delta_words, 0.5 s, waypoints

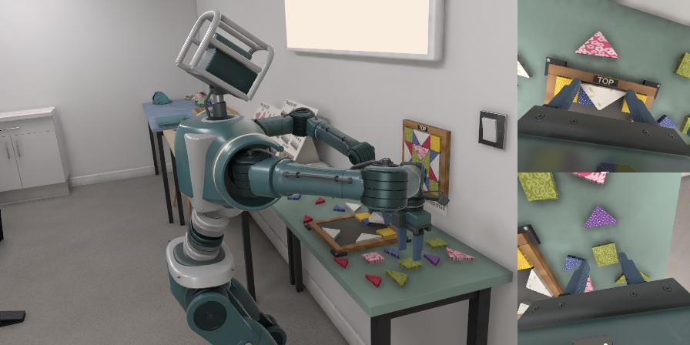R 348 585 1125, -1 100 1, 31 1 -95, 54. L 328 579 1366, 27 96 9, 29 1 -96, 82. Base. Camera 628, -2 29 96, 100 8 0

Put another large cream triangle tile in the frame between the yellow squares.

R down 5 near 4 tipaway 0 L left 1 down 5 near 4 tipaway 0 close 8 B500500500
